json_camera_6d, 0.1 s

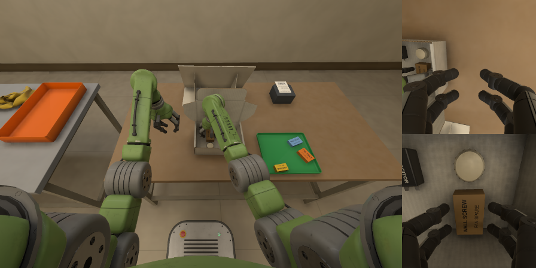R 52 -5 857, 0 47 89, -100 0 0, 55, tips 18 -36 146, 18 36 147, -18 36 147, -18 -36 147. L -143 -30 713, 17 56 81, -98 10 14, 30, tips 19 23 147, 18 -23 147, -18 -23 146, -18 23 146. Base. Head 0 55. Camera 738, 0 -57 -82
{"right": {"position": [0.052, -0.005, 0.857], "rotation": [-0.004, 0.885, -0.466, -1.000, -0.004, 0.002], "gripper": 0.055, "thumb": [0.018, -0.036, 0.146], "index": [0.018, 0.036, 0.147], "middle": [-0.018, 0.036, 0.147], "ring": [-0.018, -0.036, 0.147]}, "left": {"position": [-0.143, -0.030, 0.713], "rotation": [0.002, 0.823, -0.568, -0.985, 0.100, 0.142], "gripper": 0.030, "thumb": [0.019, 0.023, 0.147], "index": [0.018, -0.023, 0.147], "middle": [-0.018, -0.023, 0.146], "ring": [-0.018, 0.023, 0.146]}, "base": [0.000, 0.000, 0.000], "head": [0.000, 0.962]}

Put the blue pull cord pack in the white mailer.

{"right": {"position": [0.053, -0.034, 0.816], "rotation": [-0.005, 0.885, -0.466, -1.000, -0.004, 0.001], "gripper": 0.056, "thumb": [0.018, -0.036, 0.146], "index": [0.018, 0.036, 0.147], "middle": [-0.018, 0.036, 0.147], "ring": [-0.018, -0.036, 0.147]}, "left": {"position": [-0.143, -0.030, 0.712], "rotation": [0.002, 0.824, -0.567, -0.985, 0.100, 0.141], "gripper": 0.030, "thumb": [0.019, 0.023, 0.147], "index": [0.018, -0.023, 0.146], "middle": [-0.018, -0.024, 0.146], "ring": [-0.018, 0.024, 0.146]}, "base": [0.000, 0.000, 0.000], "head": [0.001, 0.961]}
